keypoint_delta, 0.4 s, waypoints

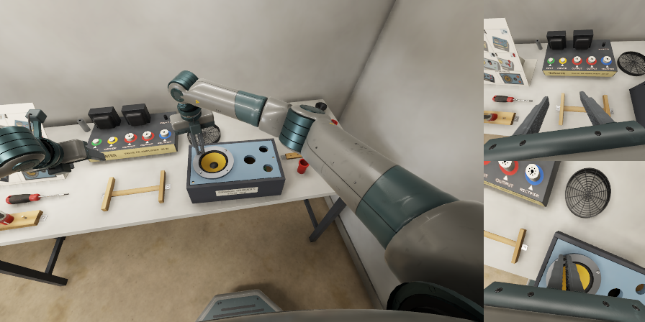R -154 589 514, 1 100 0, 93 0 36, 7. L -480 512 403, -20 82 54, 94 0 35, 78. Base. Camera 724, 0 79 62, 100 0 0

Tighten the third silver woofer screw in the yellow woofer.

R499499500509500525488501479 L500500500 B500500500
